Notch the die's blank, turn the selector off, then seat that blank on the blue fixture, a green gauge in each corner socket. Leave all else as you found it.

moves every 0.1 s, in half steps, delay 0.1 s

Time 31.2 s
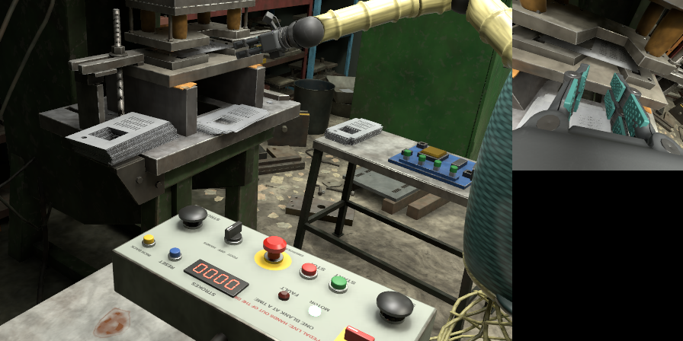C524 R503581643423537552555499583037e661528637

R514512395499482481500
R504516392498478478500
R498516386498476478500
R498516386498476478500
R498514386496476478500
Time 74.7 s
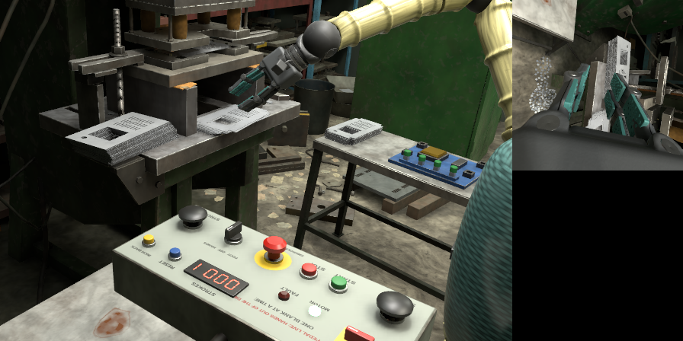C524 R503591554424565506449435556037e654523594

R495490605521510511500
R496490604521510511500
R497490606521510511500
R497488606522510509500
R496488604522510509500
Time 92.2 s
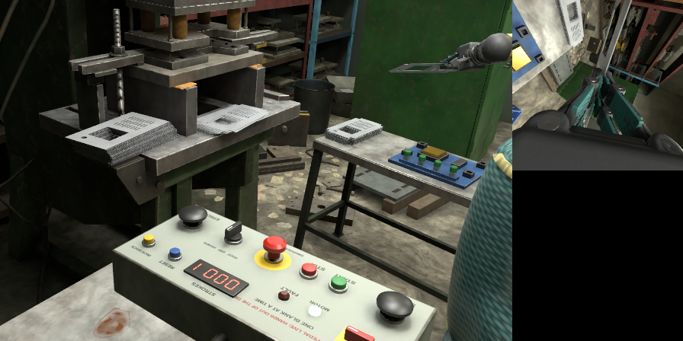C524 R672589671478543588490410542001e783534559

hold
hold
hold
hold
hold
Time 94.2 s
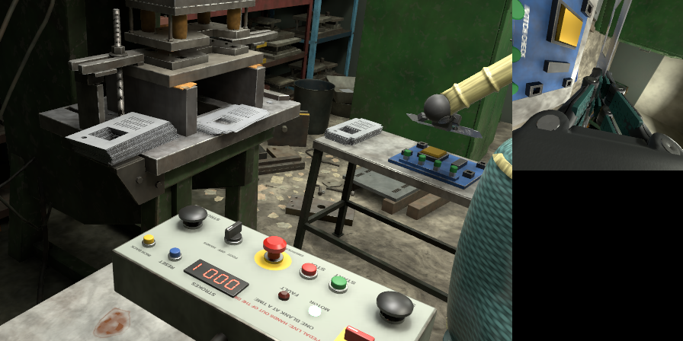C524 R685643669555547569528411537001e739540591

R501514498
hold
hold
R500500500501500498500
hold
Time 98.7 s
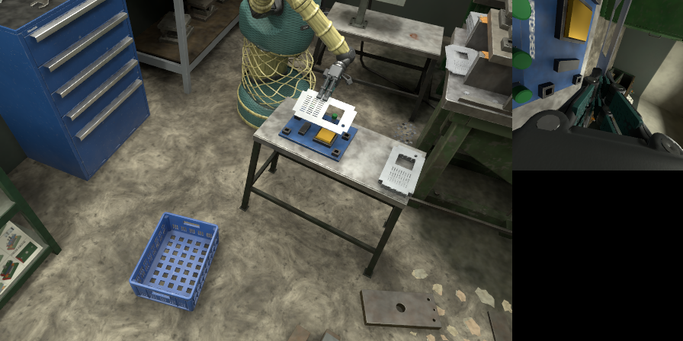C549 R591747574456547424478412459001e526642635

hold
hold
hold
hold
hold
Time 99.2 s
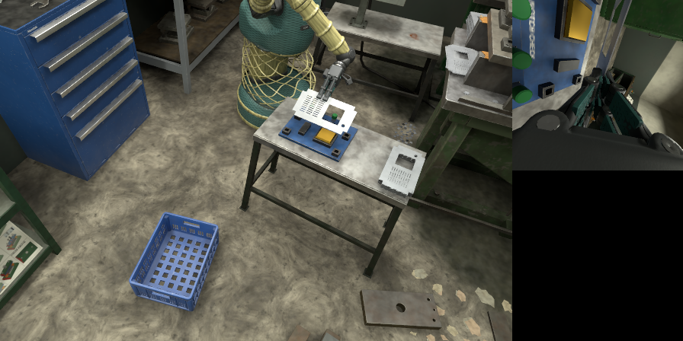C549 R591747574456547424478412459001e526642635

hold
hold
hold
hold
hold
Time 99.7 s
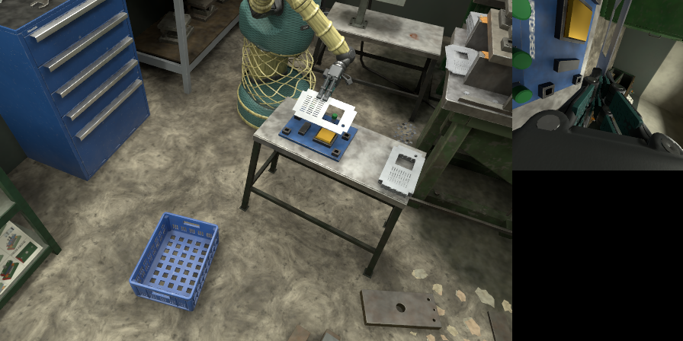C549 R591747574456547424478412459001e526642635

hold
hold
hold
hold
hold
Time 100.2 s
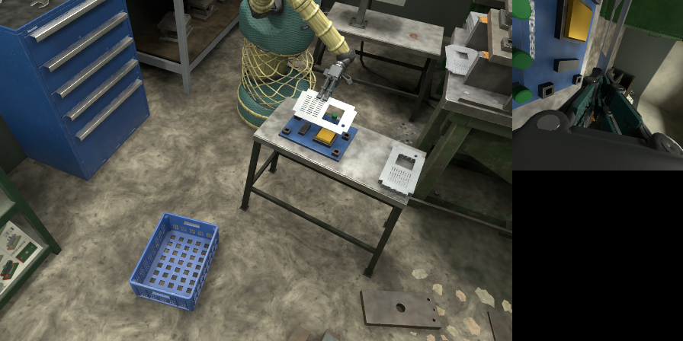C549 R591747574456547424478412459001e526642635

hold
hold
hold
hold
hold
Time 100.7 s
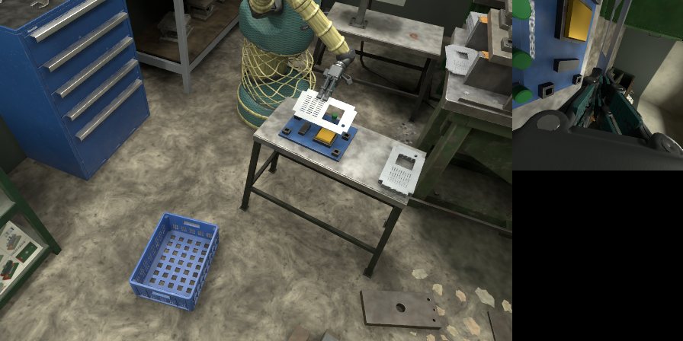C549 R591747574456547424478412459001e526642635

hold
hold
hold
hold
hold
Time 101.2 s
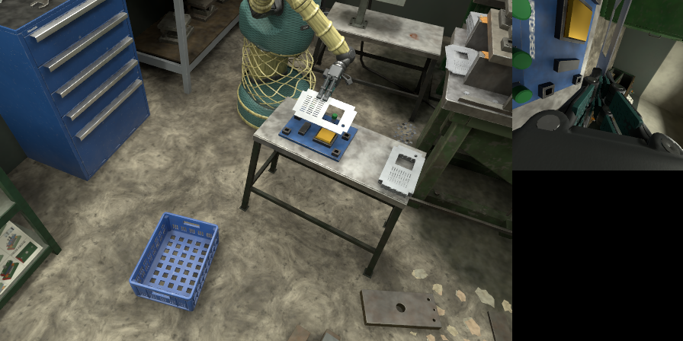C549 R591747574456547424478412459001e526642635

hold
hold
hold
hold
hold
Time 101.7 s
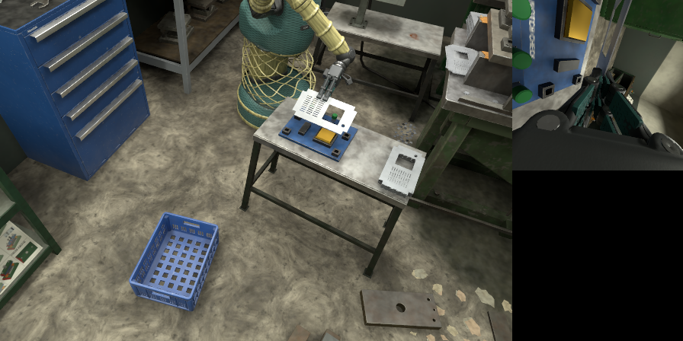C549 R591747574456547424478412459001e526642635

hold
hold
hold
hold
hold
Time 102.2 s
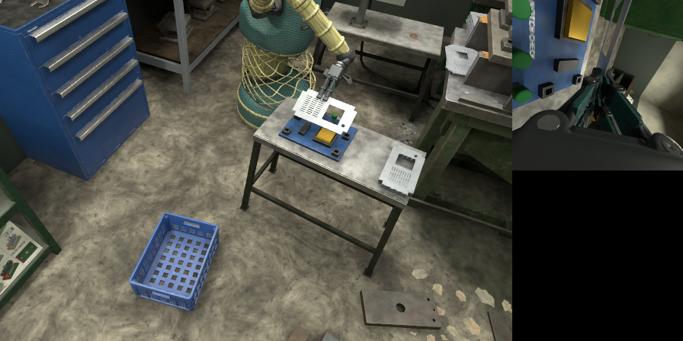C549 R591747574456547424478412459001e526642635

hold
hold
hold
hold
hold
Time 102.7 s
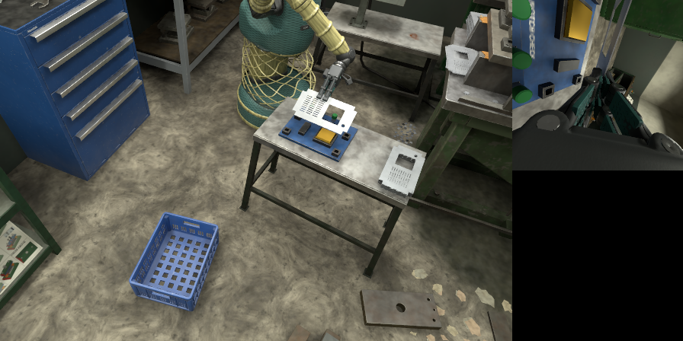C549 R591747574456547424478412459001e526642635

hold
hold
hold
hold
hold
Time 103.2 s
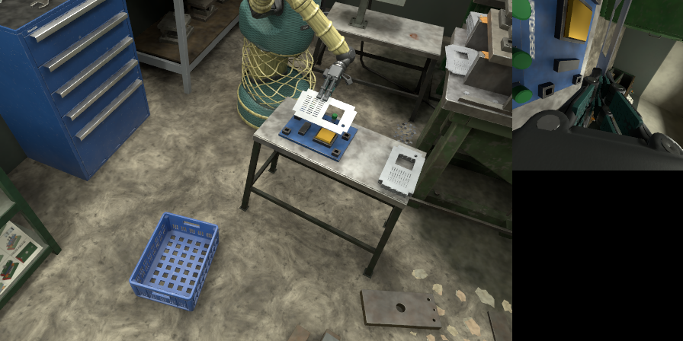C549 R591747574456547424478412459001e526642635

hold
hold
hold
hold
hold
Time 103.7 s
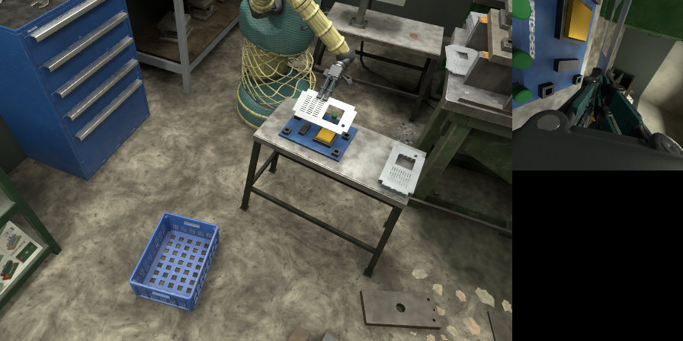C549 R591747574456547424478412459001e526642635

hold
hold
hold
hold
hold
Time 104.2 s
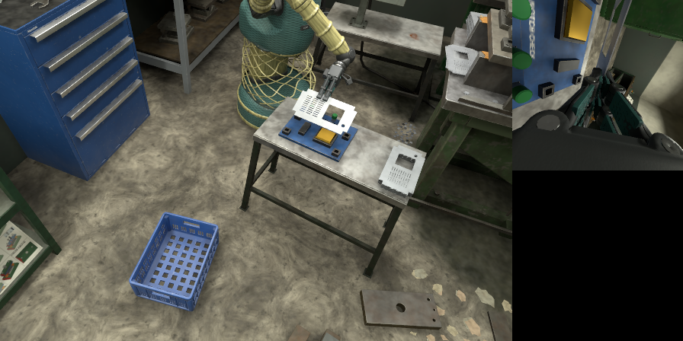C549 R591747574456547424478412459001e526642635

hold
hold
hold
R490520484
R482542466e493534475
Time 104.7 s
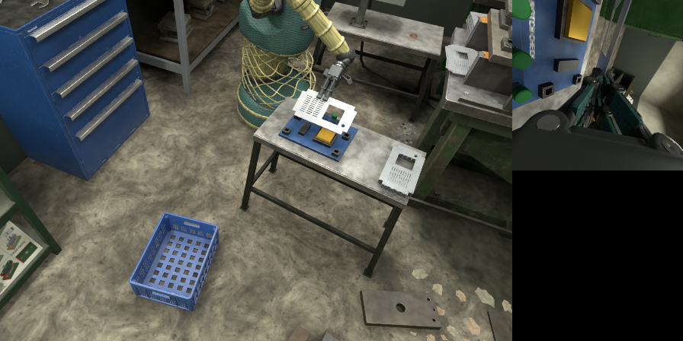C549 R591747574456547424478412459001e526642635

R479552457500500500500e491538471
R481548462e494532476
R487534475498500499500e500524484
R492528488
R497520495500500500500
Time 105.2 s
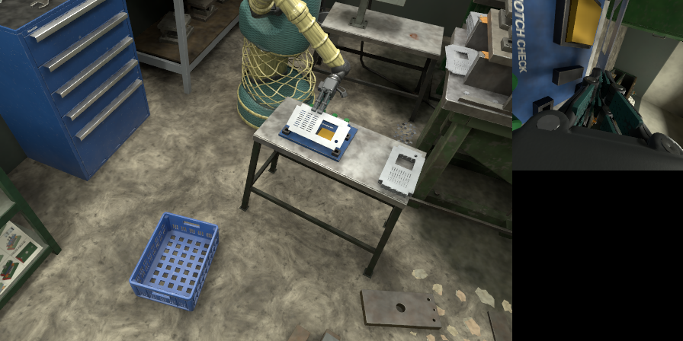C549 R586759565455547424477412459000e525650628

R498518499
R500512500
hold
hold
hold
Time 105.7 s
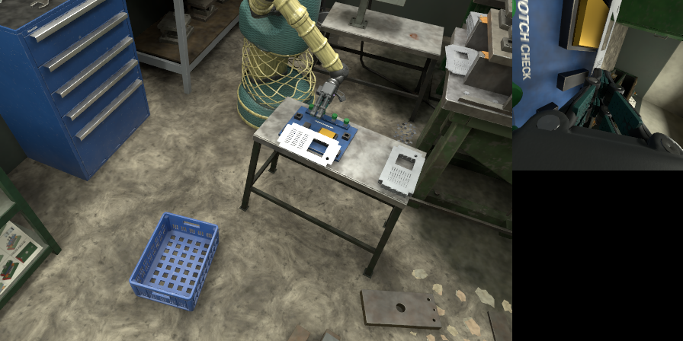C549 R585763564455547424477412459000e526652627

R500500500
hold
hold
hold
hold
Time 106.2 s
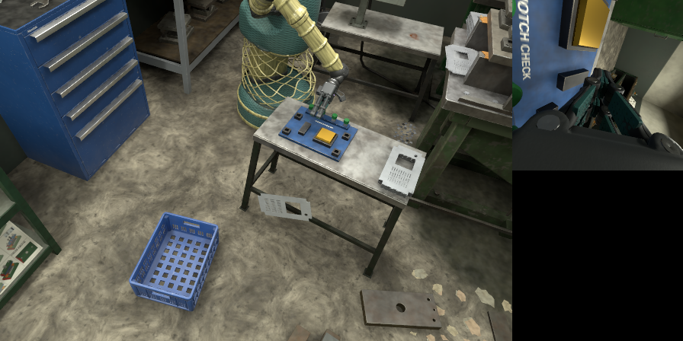C549 R585763564455547424477412459000e526652627

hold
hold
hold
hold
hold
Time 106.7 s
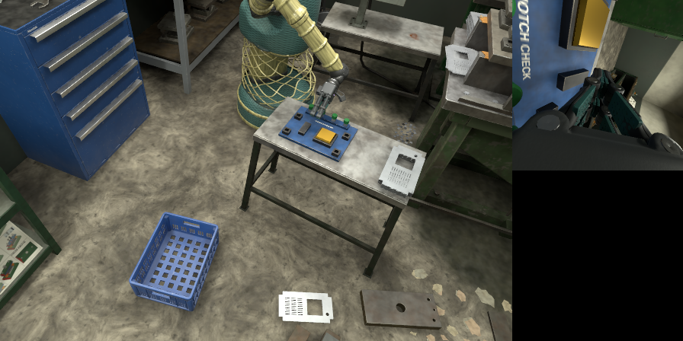C549 R585763564455547424477412459000e526652627

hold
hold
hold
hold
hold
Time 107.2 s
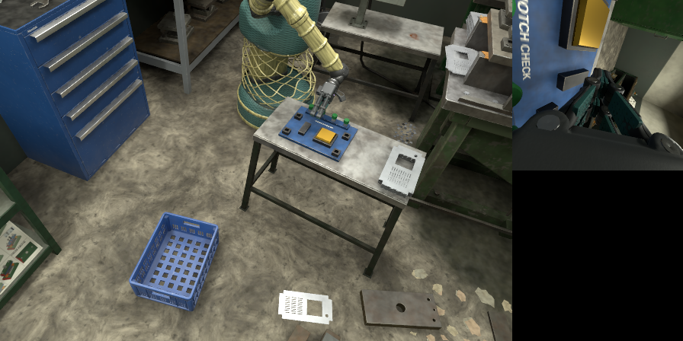C549 R585763564455547424477412459000e526652627

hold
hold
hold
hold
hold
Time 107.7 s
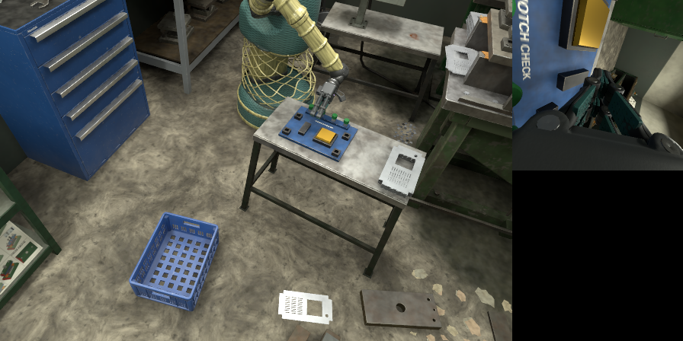C549 R585763564455547424477412459000e526652627

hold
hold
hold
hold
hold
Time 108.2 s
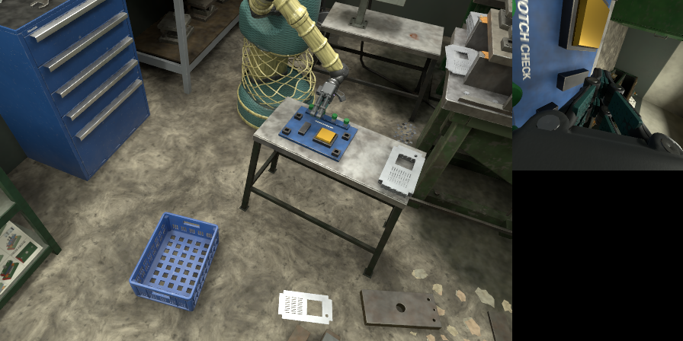C549 R585763564455547424477412459000e526652627

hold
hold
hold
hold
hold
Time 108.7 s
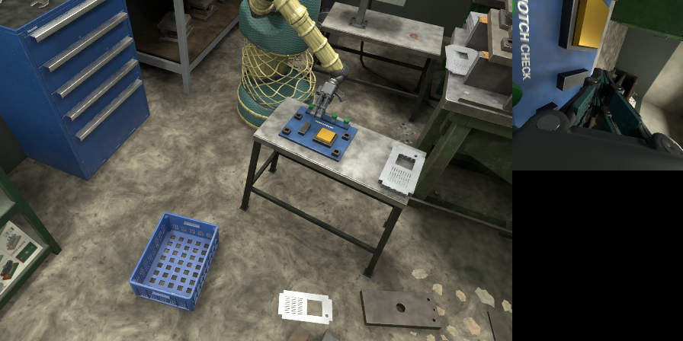C549 R585763564455547424477412459000e526652627

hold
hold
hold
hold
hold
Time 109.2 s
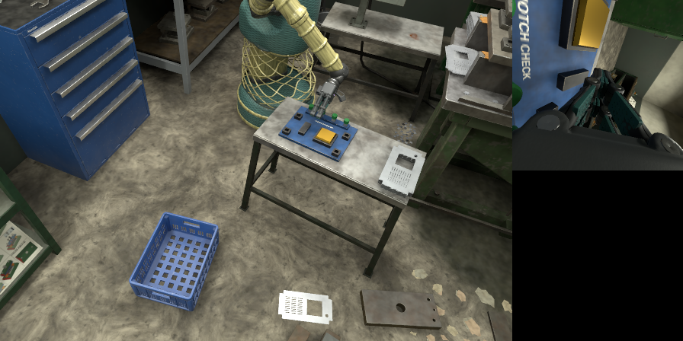C549 R585763564455547424477412459000e526652627

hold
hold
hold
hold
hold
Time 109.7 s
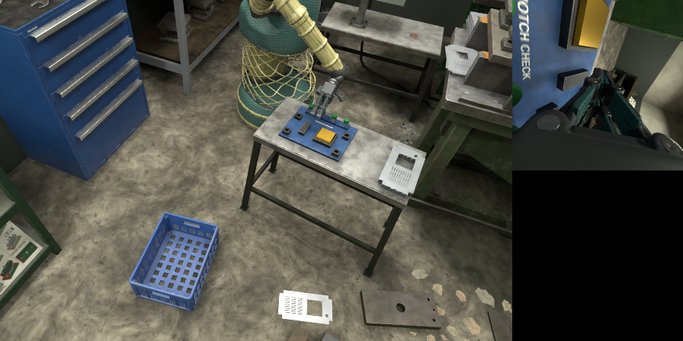C549 R585763564455547424477412459000e526652627

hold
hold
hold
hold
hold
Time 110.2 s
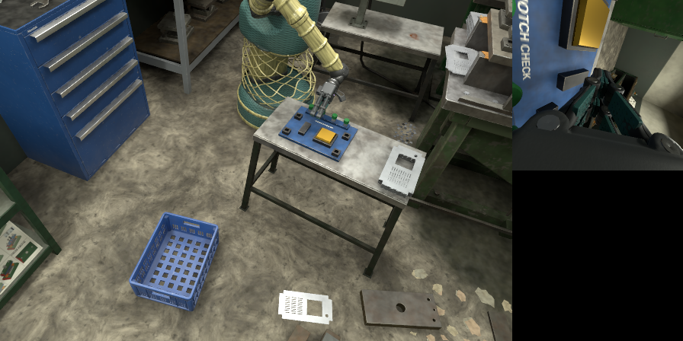C549 R585763564455547424477412459000e526652627

hold
R495480490495508488540
R489462482491514476540
R486454480491516471540
R487456478491516471540
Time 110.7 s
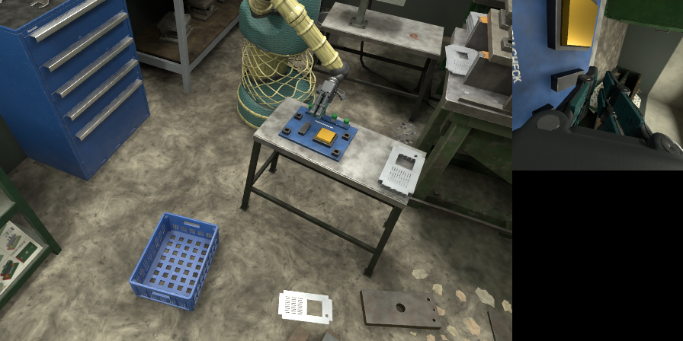C549 R584759562455549425467413463024e522652628

R489460477491516474540
R486466477491518474540
R487472475491518474533
R484474470491520474500
R482478469491520474500
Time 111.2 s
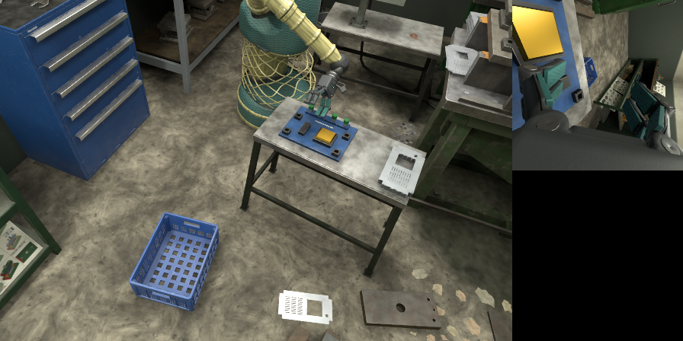C549 R580749555457554428440423478105e510651628

R481480467490520472500
R481484467490522472500
R479488466491522474500
R481490464491522474500
R479490463491522474500
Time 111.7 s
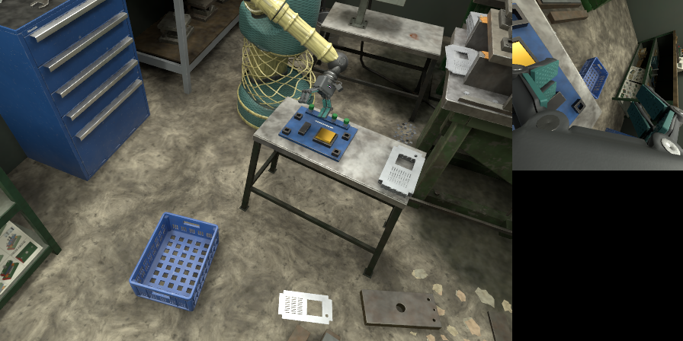C549 R575744546457559432420440499112e502654627

R479490466491520474500
R481490467491520474500
R481492467493520475500
R482492466493520475500
R481490464491522474500
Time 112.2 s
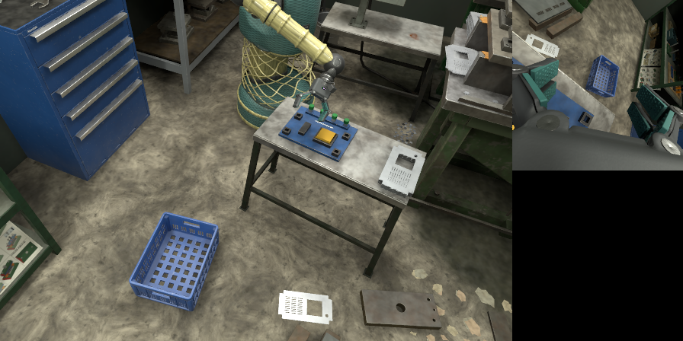C549 R569742535459565436409465522112e494660626

R479488466491522474500
R481490467490520475500
R481490467491520474500
R479490466491520474500
R481492467491520476500
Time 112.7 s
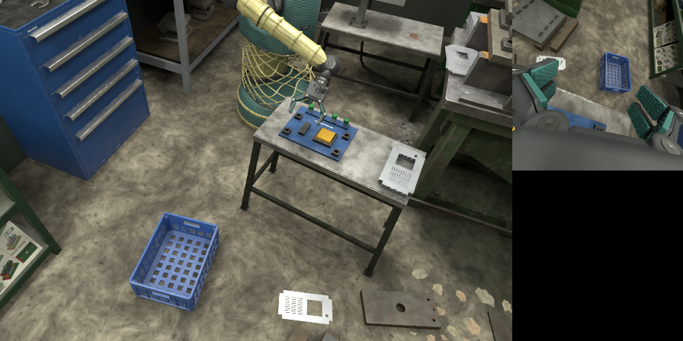C549 R564739527462569438410488541112e489663625

R490494481495512485500
hold
hold
hold
hold
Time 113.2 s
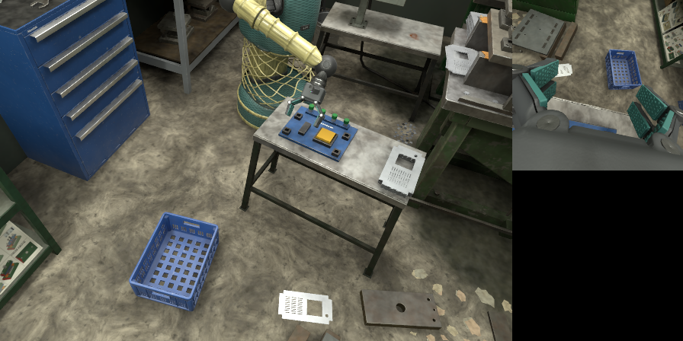C549 R561738522465571439413500550112e487665625

hold
hold
R500498503
R500498503
hold
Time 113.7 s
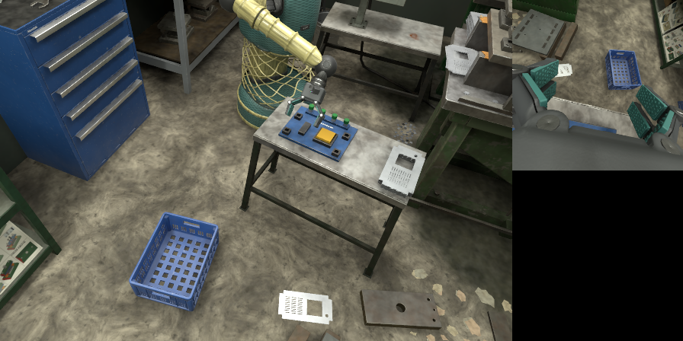C549 R561738522465571439413500550112e486665625

R502498501
hold
hold
hold
hold
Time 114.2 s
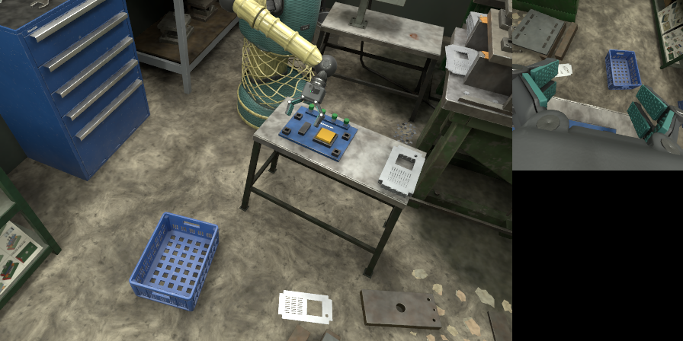C549 R561738523465571439413500550112e486665625

hold
hold
hold
hold
hold
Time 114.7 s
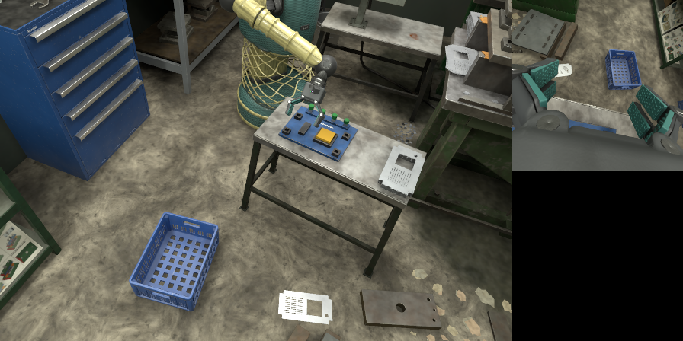C549 R561738523465571439413500550112e486665625

hold
hold
hold
hold
hold
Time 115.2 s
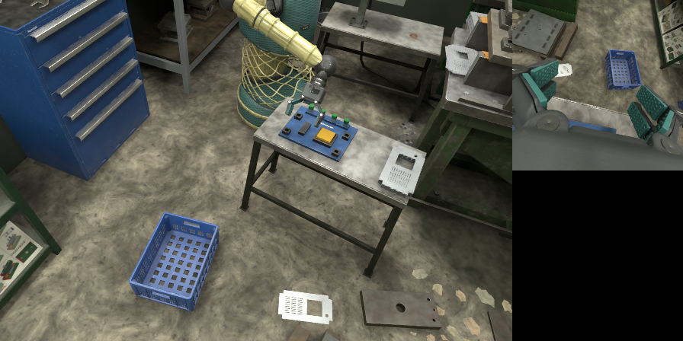C549 R561738523465571439413500550112e486665625

hold
hold
hold
hold
hold
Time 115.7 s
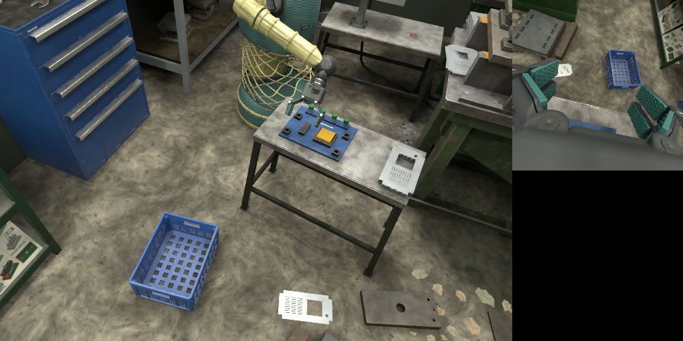C549 R561738523465571439413500550112e486665625

hold
hold
hold
hold
hold
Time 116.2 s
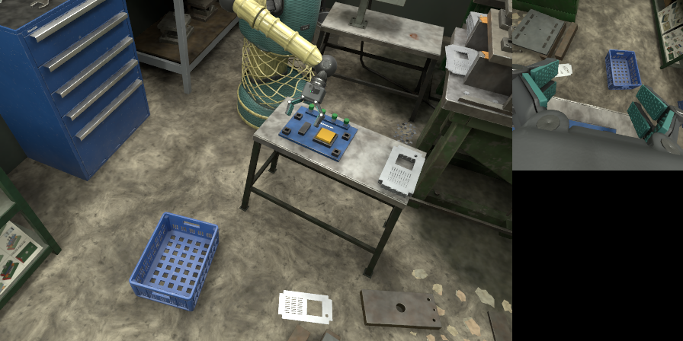C549 R561738523465571439413500550112e486665625

hold
hold
hold
hold
hold
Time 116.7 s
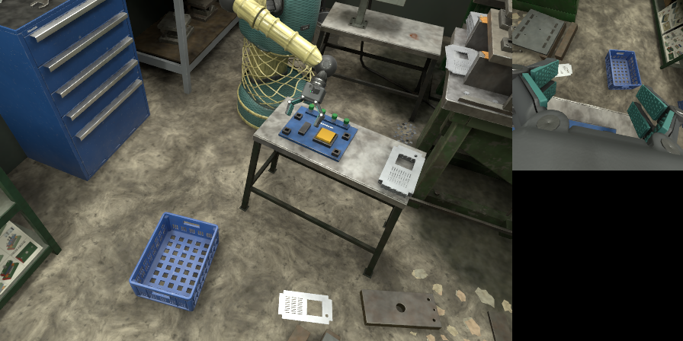C549 R561738523465571439413500550112e486665625

hold
hold
hold
hold
hold
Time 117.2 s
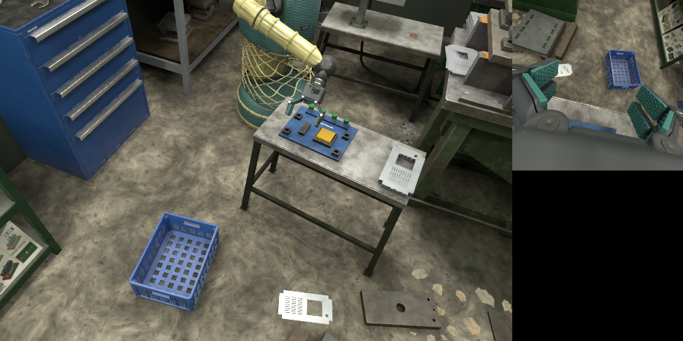C549 R561738523465571439413500550112e486665625

hold
hold
hold
hold
hold
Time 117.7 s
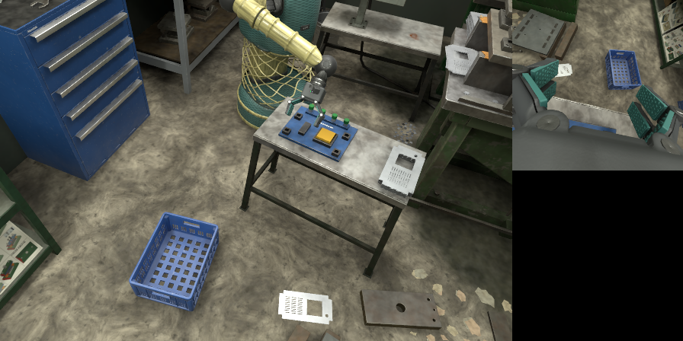C549 R561738523465571439413500550112e486665625

hold
hold
hold
hold
hold
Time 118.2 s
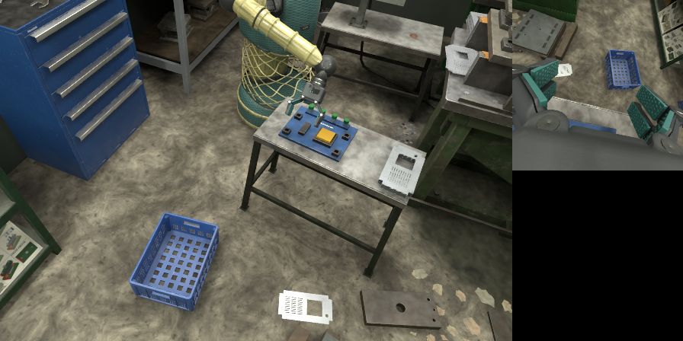C549 R561738523465571439413500550112e486665625

hold
hold
hold
R500482540509496502500
R499466579517494502500
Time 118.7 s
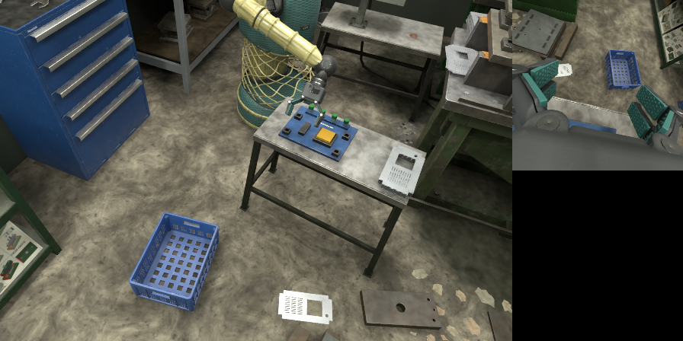C549 R561738523465571439413500550112e486665625

R499454595520492502500
R499460592521492503500
R499462592523494501500
R499460592523494501500e463486524
R499458595523494501500e465488522
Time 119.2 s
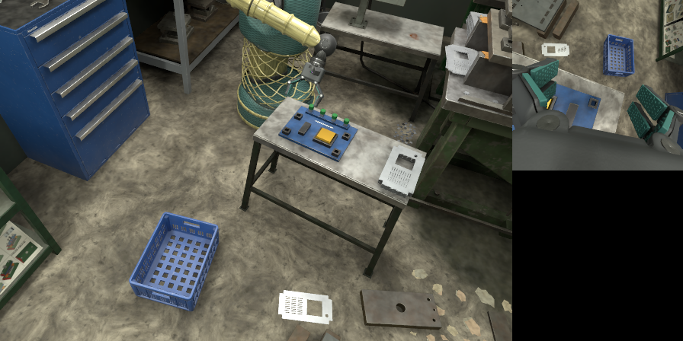C549 R561728546468580450410490543112e476659632

R498460594523494501500
R499460592521494503500
R499458595521492503500
R499458595523492501500
R498458594523494501500
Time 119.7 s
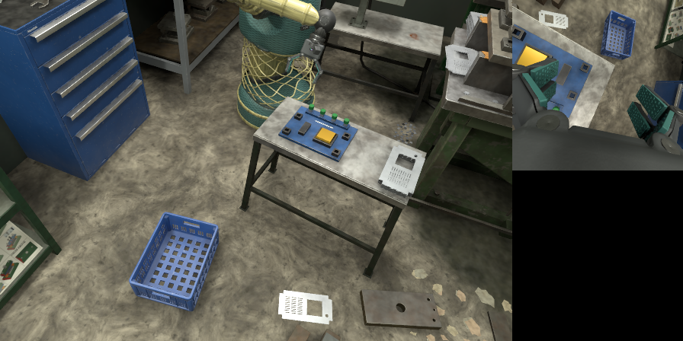C549 R561716574470588464407481532112e466654640

R499460592523494501500
R499460592523494501500
R499458595524494503500e487490515
R499462587521494503500
R501478554514496502500
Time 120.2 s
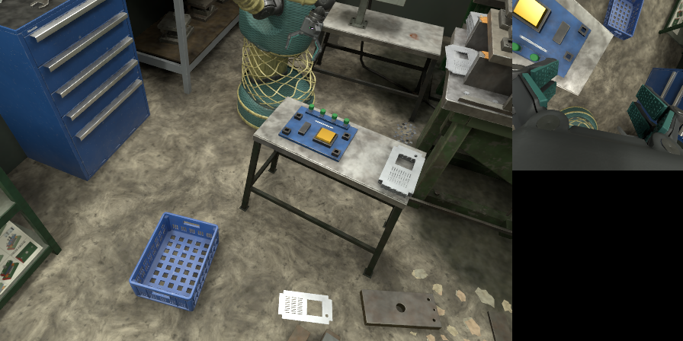C549 R560706596471593478406476523112e462651645

hold
R500498503
hold
R502498501
hold
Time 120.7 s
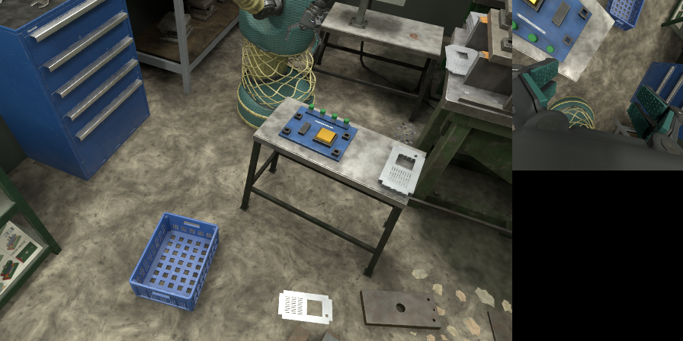C549 R560703603470594484406474520112e461650646

hold
R502500501
hold
hold
hold
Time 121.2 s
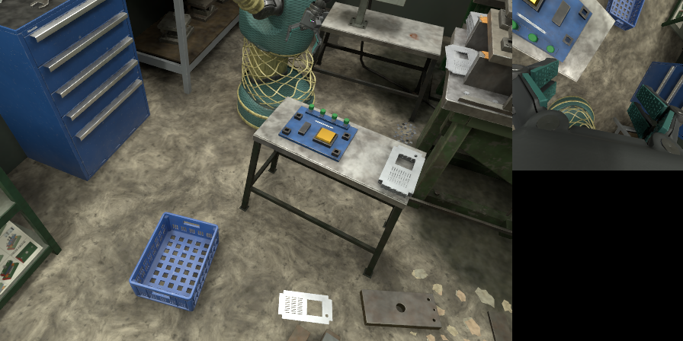C549 R560703603470594484406474520112e462650646

hold
hold
hold
hold
R503500500
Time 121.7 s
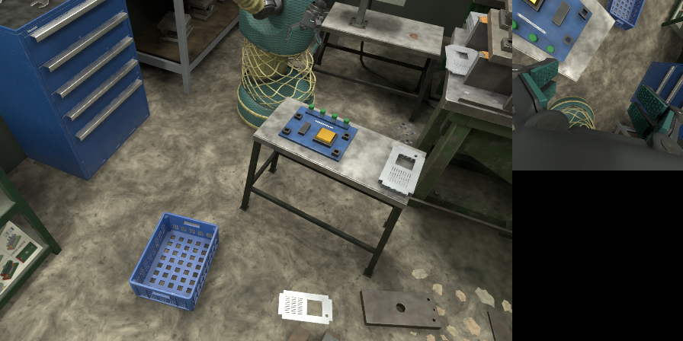C549 R560703603470594484406474520112e462650646

R507500501500498500500
R517500502500492497500
R533498505500488494500e513484506
R547498507499482492500e522470511
R563498510499478489500e528466511
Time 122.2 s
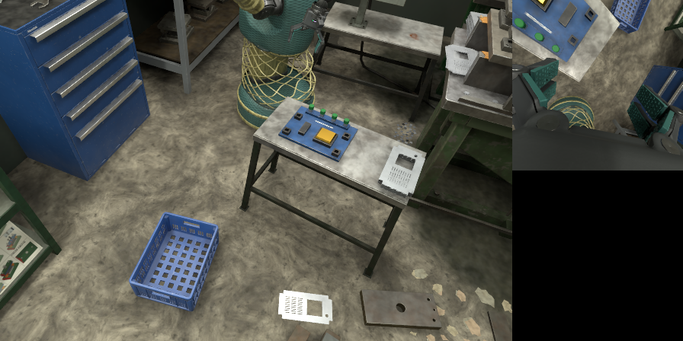C549 R564703603473595482404476515112e464648646

R574498512499472486500e533462513
R586498514500468484500e538458517
R596494521497464482500e542452521
R605492523496460480500e546448527
R609490524494458479500e550446531
